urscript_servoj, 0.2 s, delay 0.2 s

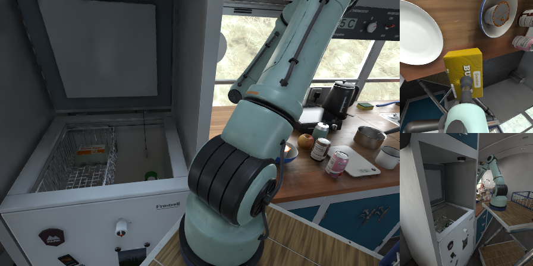R joints 101 38 39 129 -71 47 32, 337 -531 982, -33 -12 -94, -56 -77 30, 0. Camera 172 217 1423, 42 -73 -53, -84 -53 7
servoj([1.7705, 0.6704, 0.6822, 2.2574, -1.2325, 0.8227, 0.5583])
rq_move(255)

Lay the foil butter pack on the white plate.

servoj([1.7609, 0.8856, 0.7430, 2.1555, -1.2283, 0.7807, 0.2290])
